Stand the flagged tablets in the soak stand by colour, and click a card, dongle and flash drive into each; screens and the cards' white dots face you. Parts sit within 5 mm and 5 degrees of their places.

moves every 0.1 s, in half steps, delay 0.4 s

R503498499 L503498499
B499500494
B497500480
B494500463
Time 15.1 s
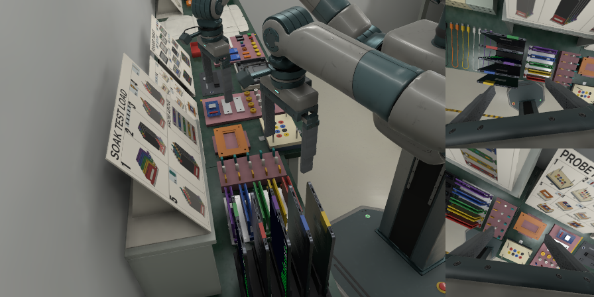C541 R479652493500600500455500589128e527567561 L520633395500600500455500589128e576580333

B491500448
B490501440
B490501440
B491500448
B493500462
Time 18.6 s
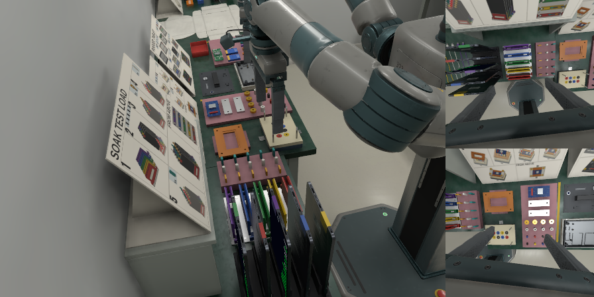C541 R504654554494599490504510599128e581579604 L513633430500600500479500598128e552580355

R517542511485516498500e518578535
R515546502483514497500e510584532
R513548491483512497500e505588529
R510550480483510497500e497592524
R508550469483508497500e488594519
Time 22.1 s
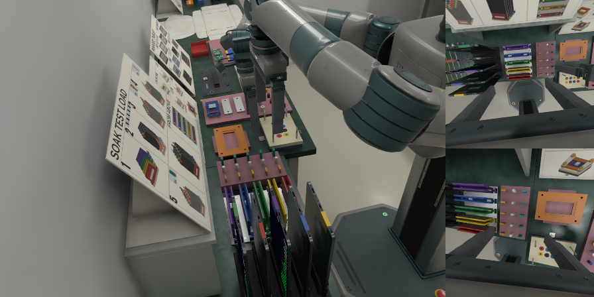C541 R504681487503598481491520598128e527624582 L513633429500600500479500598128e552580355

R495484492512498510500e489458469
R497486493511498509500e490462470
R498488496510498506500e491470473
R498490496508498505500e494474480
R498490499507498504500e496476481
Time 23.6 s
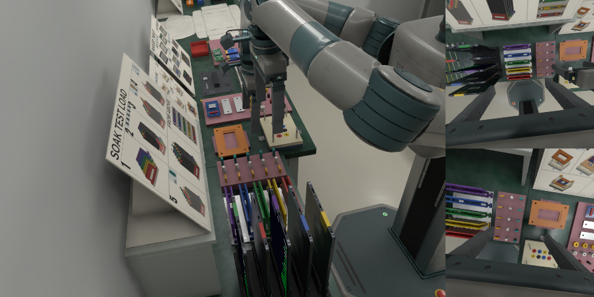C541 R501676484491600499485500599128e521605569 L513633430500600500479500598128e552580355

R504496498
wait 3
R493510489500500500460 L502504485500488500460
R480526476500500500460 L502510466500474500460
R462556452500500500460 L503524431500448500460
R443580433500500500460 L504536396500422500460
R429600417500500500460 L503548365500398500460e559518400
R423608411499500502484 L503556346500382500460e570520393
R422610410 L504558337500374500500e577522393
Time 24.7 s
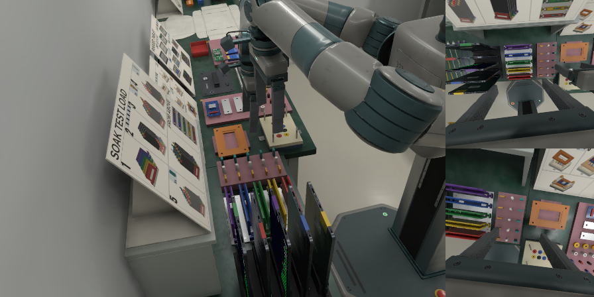C541 R500678483492600499485500599089e520606567 L513634428500600500475500597098e552580354

R424606414 L505558338500372500500e577528397
R438588430 L506556345500378500500e575530408
R452568448 L505554357500388500500e566532421
R472540470 L504542389499412502500e552524443
L504528422497436501500
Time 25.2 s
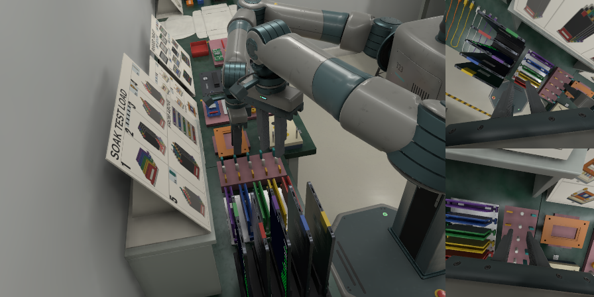C541 R487696468493600499485500599034e510616551 L513643403500600500420500560030e564583335

L503514457497464501500
hold
R502498501500500500500
L501500498500498500500
hold
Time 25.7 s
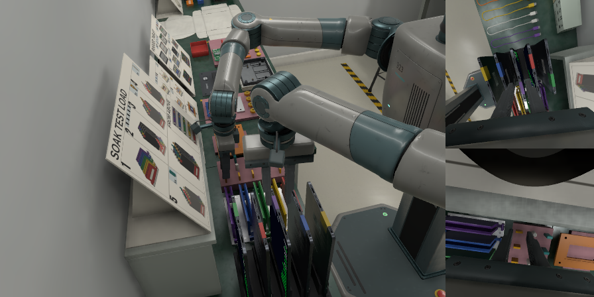C541 R478709458492600499485500599034e506624539 L513654376500600501400500493030e577588320

hold
R502498501
hold
R501500503 L502496504
L504496505
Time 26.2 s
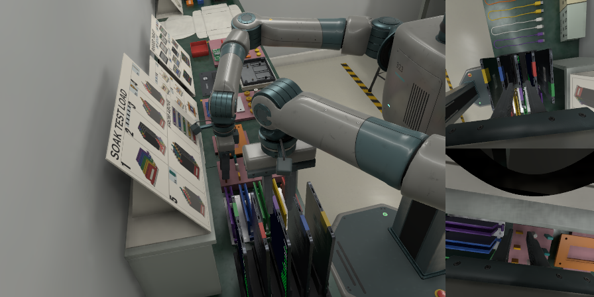C541 R477709458492600499485500599034e506624539 L513655374500600500401500485030e578588318

hold
R501498503
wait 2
R503514499 L502514501
R503528499 L500532500
R503538499 L501556498
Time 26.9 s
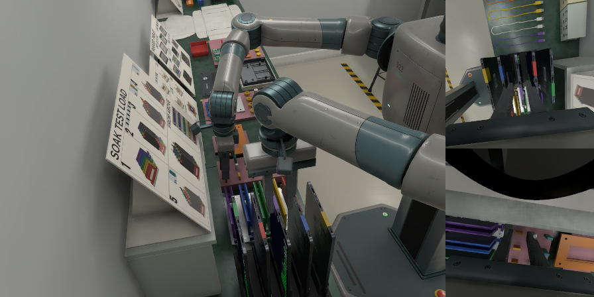C541 R477710458492600499485500599034e506624539 L513654374500600500401500485030e578588319

R503538499 L501570498
R502526501e498510492 L503566499
Re499506494 L503554502e488524497
L503532502
hold
hold
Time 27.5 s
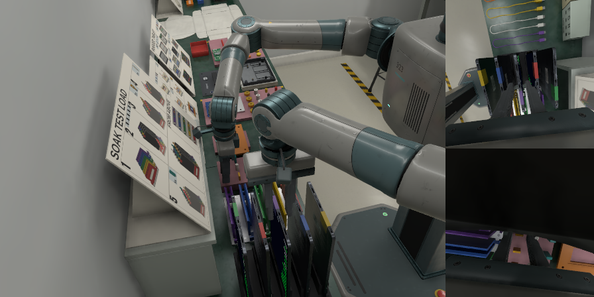C541 R477715458492600499485500599034e506627539 L513662374500600500401500485030e577592317

hold
hold
R502498501500500500466 L502498501500500500469
hold
hold
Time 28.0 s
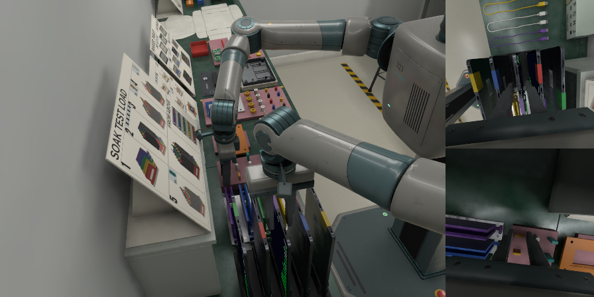C541 R477717458492600499485500599034e506628538 L513669374500600500401500485030e576595317

hold
hold
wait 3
R502488501 L502478501
R502476501 L501454503
R502464501 L501410506
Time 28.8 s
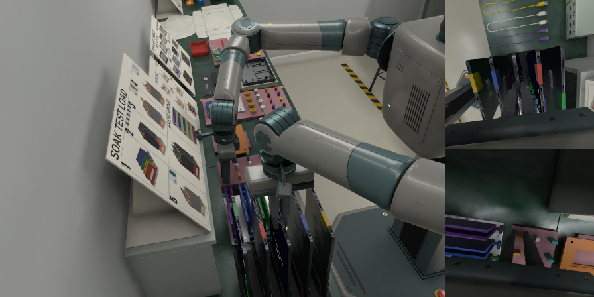C541 R477717458492600499485500599020e506628538 L513669374500600500401500485007e576595317

R503456502 L501380513499498502500
R503446502 L498374534499492502500e495440537
R502436504 L490394560499482502500e479438553
R504424512 L478426599499468502500e451440578
R506418528 L463454630499452502500e430444600
R509418546 L440476647500430500500e416450622
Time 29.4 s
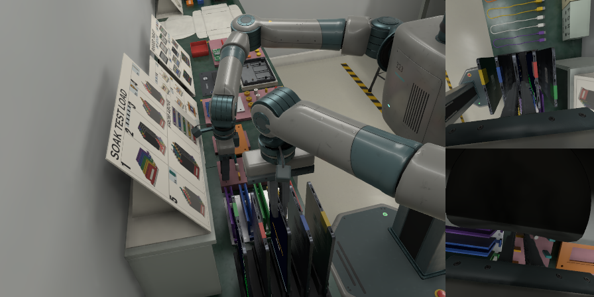C541 R477711458492600499485500599020e506626539 L513656374501600500401501484007e577591318

R510424563 L425488644500410500500e413458634
R509438565 L425492623499394502500e426464628
R508452555 L437494595499382502500e447466611
R508470536 L465496567498376503500e471464583
L491496549499372502500e492460561
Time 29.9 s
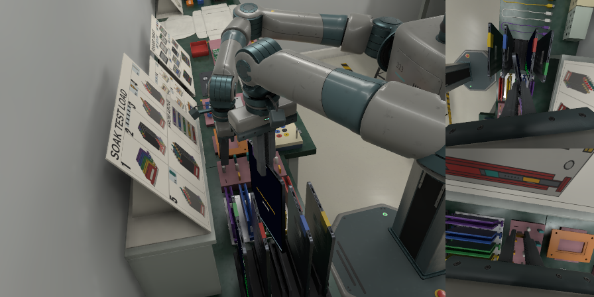C541 R478697462491600499485500599020e508618543 L506644395501600500410501456007e568579333

L506496535499370502500e505458548
R503496502 L511496528499370502500e511456547
L504496524499370502500e508460550
L495496523499372502500e505462555
L480496520499372502500e498470563
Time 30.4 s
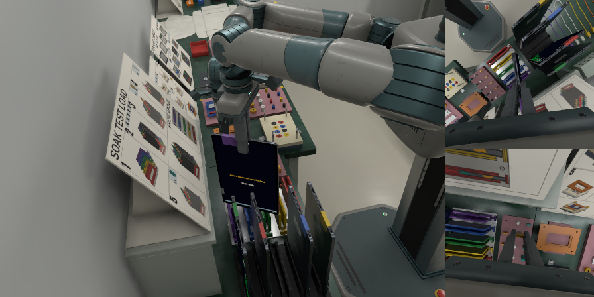C541 R479689471492600498485500599020e511613552 L497644413501600500472500404007e559571354

L468498520499372502500e489480566
R501498498 L458498521499370502500e476500561
L452500520499372502500e465516551
L449504520499376502500e460526545
L451510518500382500500e456536536
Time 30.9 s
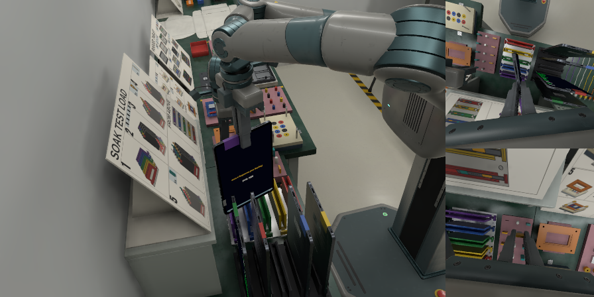C541 R479689471492600499485500599020e511613552 L496645418500600500557500418007e561562363

L460510515500404500500e462534530
L470506510502428501500
L484502507501458503500
hold
L502496501500492500500
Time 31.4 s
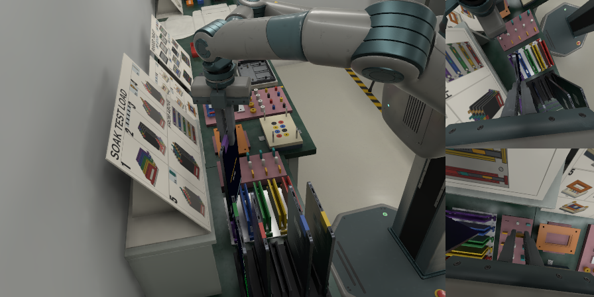C541 R479689471492600499485500599020e511613552 L486646422500600500599500489007e556564374

L503494499
hold
hold
hold
hold
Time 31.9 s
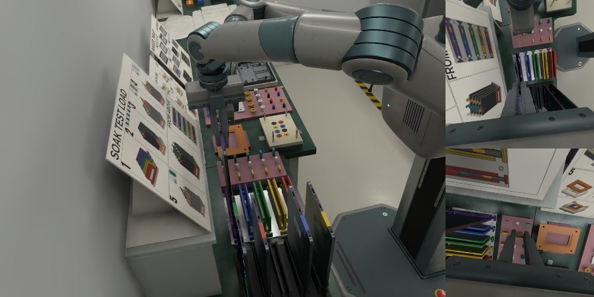C541 R479689471492600499485500599020e511613552 L483647423500600500599500514007e553566376

R504496498 L505494496
R505496496 L506494494
hold
hold
hold
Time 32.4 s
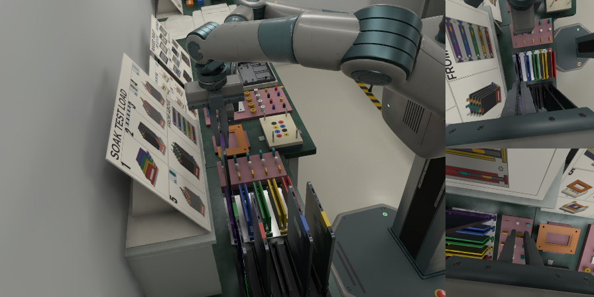C541 R479689471492600499485500599020e511613552 L482647423500600500599500515007e553566377

hold
L503514499
L503532499
R503498499 L503558499
L504576498
L504584498
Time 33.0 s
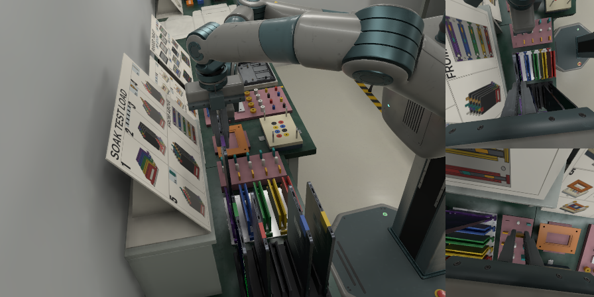C541 R479689471492600499485500599020e511613552 L483647423500600500599500515007e553566376

L504582498
L506564499
L504546500
L504524500
hold
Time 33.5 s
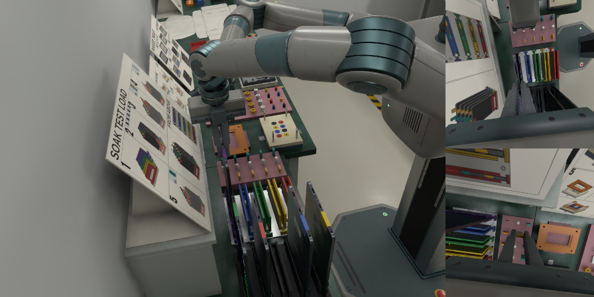C541 R479689471492600499485500599020e511613552 L483659423500600500599500515007e551570375

hold
hold
L503500499500500500523
hold
hold
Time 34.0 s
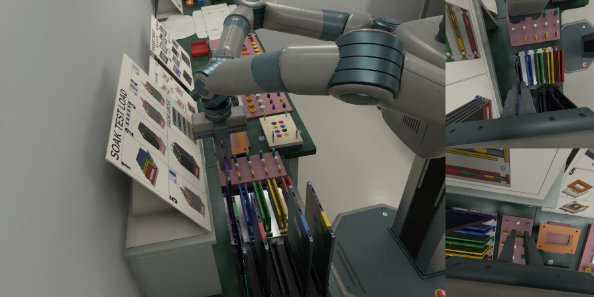C541 R479689471492600499485500599020e511613552 L483669423500600500599500515007e548574375

hold
L502478497
L500438496
L506404487
L515390472
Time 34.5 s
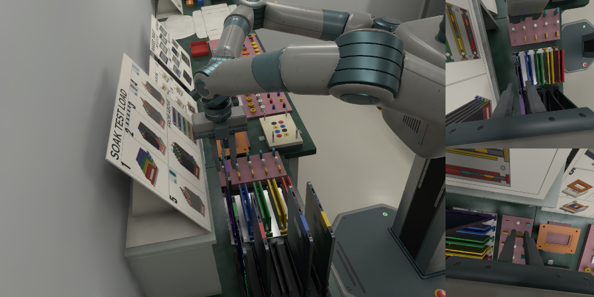C541 R479689471492600499485500599020e511613552 L483669423500600500599500514030e548574375

L538406448
L564438417
L591472394e570474388
L606498380e578490365
L616512377
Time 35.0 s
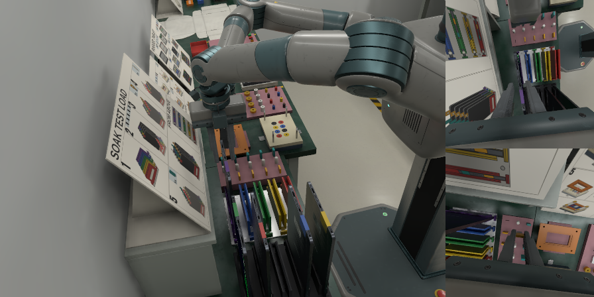C541 R479689471492600499485500599020e511613552 L483658421500600500599500514030e551569374

L620518377
L622518378e596526359
L623514379e601536363
L610512392
L589508415e578536410
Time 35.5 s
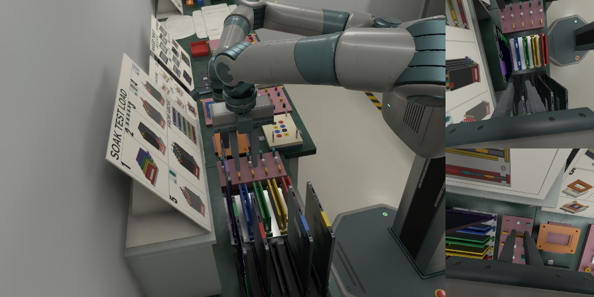C541 R479689471492600499485500599020e511613552 L499651402499600500599501515030e566563352

L561506444e550532439
L534502469
L515500488
hold
hold
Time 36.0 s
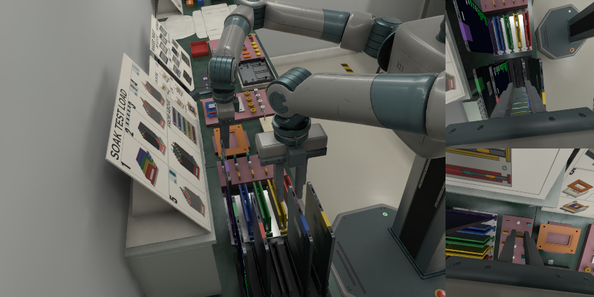C541 R480689470492600499485500599020e511613552 L521654379499600500599501515030e586568327

hold
hold
hold
L501498503
hold
hold
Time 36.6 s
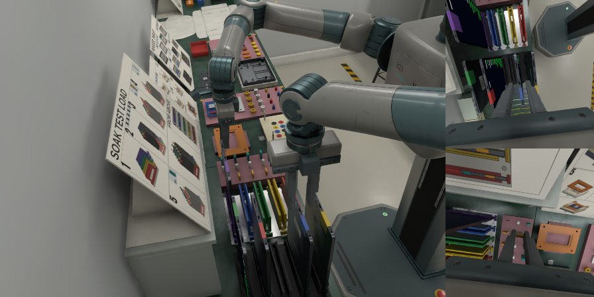C541 R479689471492600499485500599020e511613552 L525655375500600500599500514030e590570323

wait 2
L502514501
L502534501
L503556499
L503568499
L502566501e474540486
L502552501e476546482
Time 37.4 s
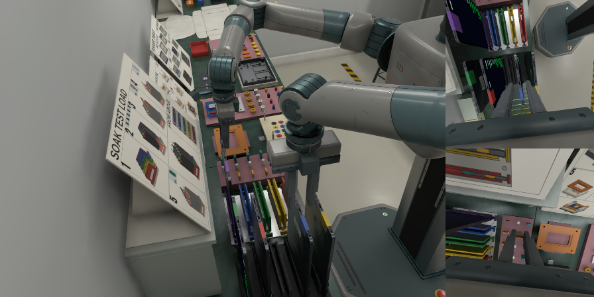C541 R479689471492600499485500599020e511613552 L525655376500600500599500515030e590571323

L502532501e482538484
hold
hold
hold
hold
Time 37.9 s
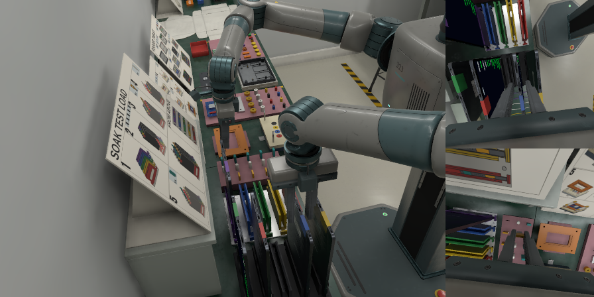C541 R479689471492600499485500599020e511613552 L525667375500600500599500515030e586576321

L502498501500498500470
hold
hold
hold
hold
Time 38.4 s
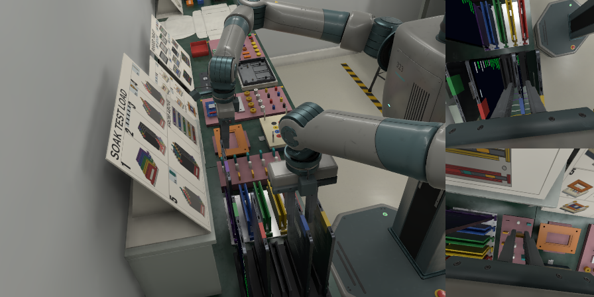C541 R479689471492600499485500599020e511613552 L525669375500600500599500514030e585579319

L502498501500500500500
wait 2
L503476502
L503448502
L502404504
L501370513
L489374540
L473396573
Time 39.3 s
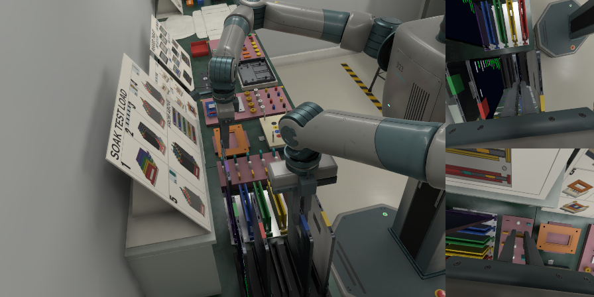C541 R479689470492600499485500599020e511613552 L525668375500600500599500515007e585579319

L451434611e432450592
L435462641e409456615
L425482656e396468631
L419492662e391482639
L409500655e390500641
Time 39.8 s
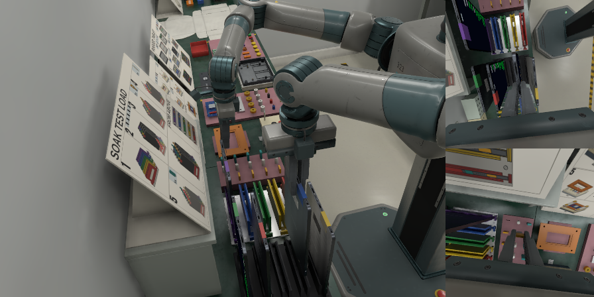C541 R480689470492600499485500599020e511613552 L522647382501600500599499515007e586571324

L404508641e395514637
L409514610
L424516575
L453512541
hold
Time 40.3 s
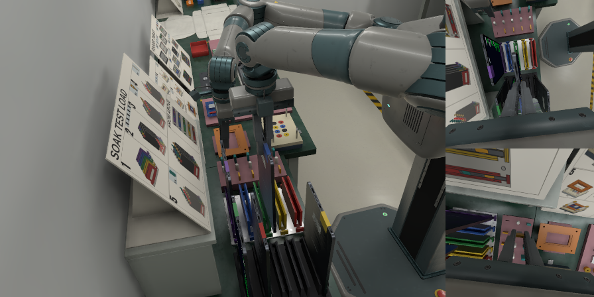C541 R479689471492600499485500599020e511613552 L506644412501600500599499515007e567564349

L493498503
hold
hold
hold
hold
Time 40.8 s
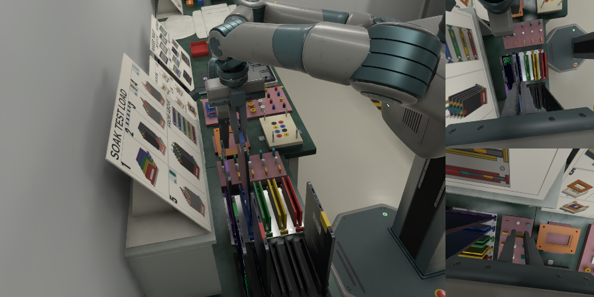C541 R479689471492600499485500599020e511613552 L494648425501600500599500515007e555568366

hold
L505494496
hold
hold
hold
hold
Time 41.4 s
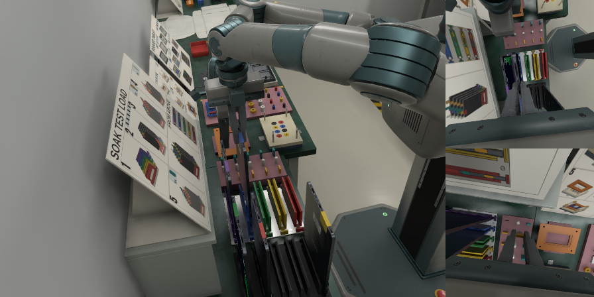C541 R479689471492600499485500599020e511613552 L494648425500600500599500515007e555568366

L503514499
L504532498
L504558498
L504576498
L503584499
L503582499
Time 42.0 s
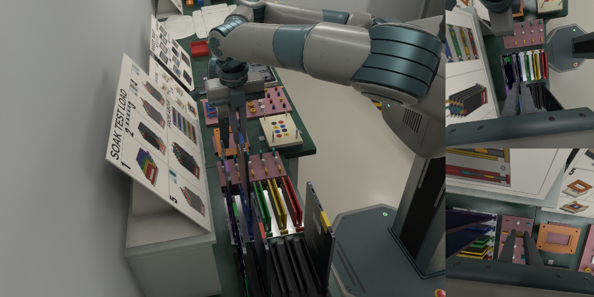C541 R479689471492600499485500599020e511613552 L494648424500600500599500515007e555568366

L503566499
L503546499
L503524499
L504508500
hold
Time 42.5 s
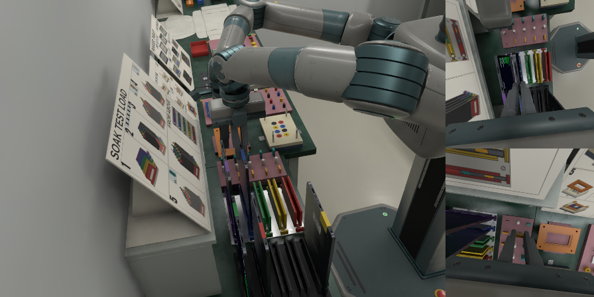C541 R479689471492600499485500599020e511613552 L494663424500600500599500515007e551574364

hold
hold
hold
L503502499500500500523
hold
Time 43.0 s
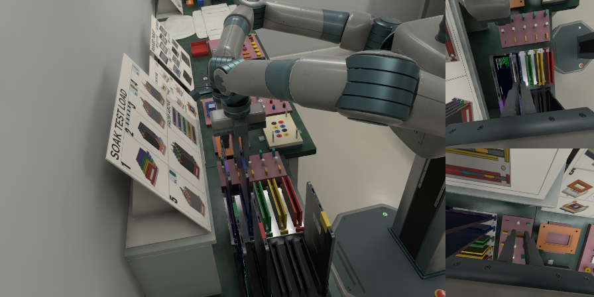C541 R479689471492600499485500599020e511613552 L494669424500600500599500515007e550576364

hold
hold
L502476497
L502434497
L505400484
L511390464
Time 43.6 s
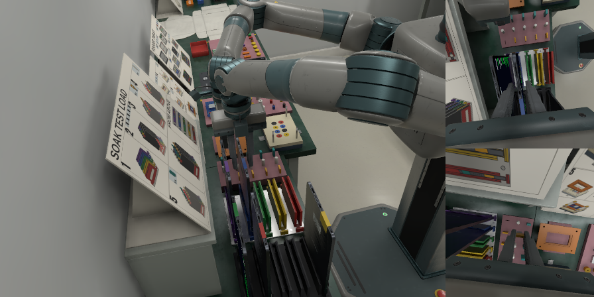C541 R479689471492600499485500599020e511613552 L494669424500600500599500515030e549577364

L515410427
L522444386
L525476352
L529500334
L530512329e563524389
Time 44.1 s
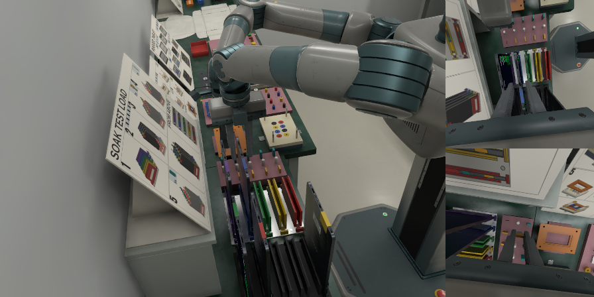C541 R479689471492600499485500599020e511613552 L494657422500600500599500515030e553572363

L530518329
L527516349
L522514379
L516510418
L509504456
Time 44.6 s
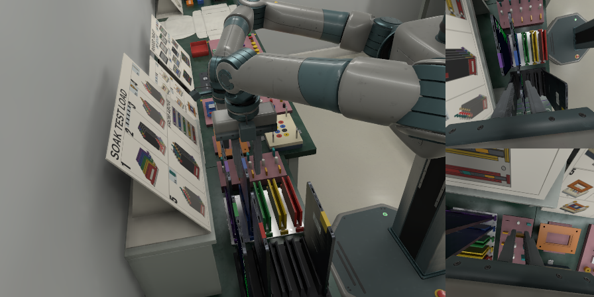C541 R479689471492600499485500599020e511613552 L498652395500600500599500515030e565572343

hold
hold
hold
hold
hold
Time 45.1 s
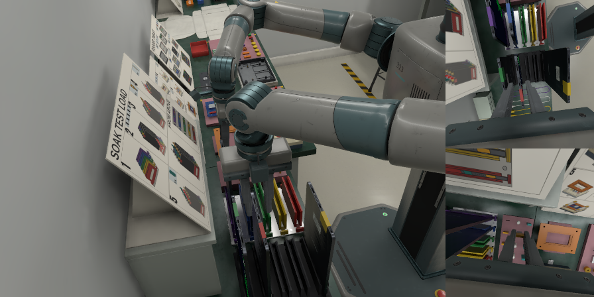C541 R479689470492600499485500599020e511613552 L502655372500600500599500515030e575576329

hold
hold
L502498504
hold
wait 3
L502514501
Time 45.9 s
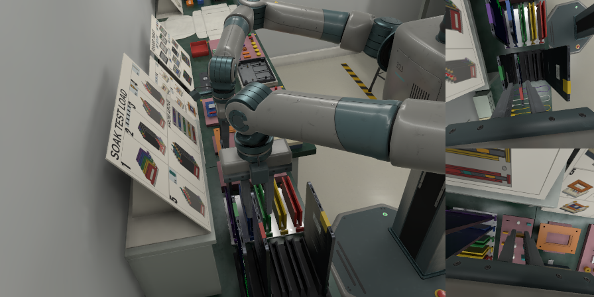C541 R479689471492600499485500599020e511613552 L502654372500600500599500515030e575576329

L502534501
L502556501
L502568501
L503566499
L503554499
L503532499
